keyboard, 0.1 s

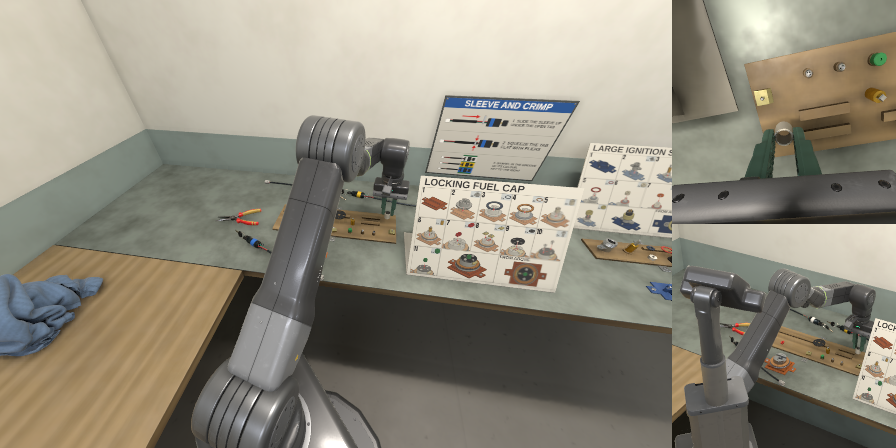R 183 567 701, 3 100 0, -96 3 27, 20. Camera 643, 0 67 74, 100 0 0

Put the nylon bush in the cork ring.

> a24 s12 l1 x20
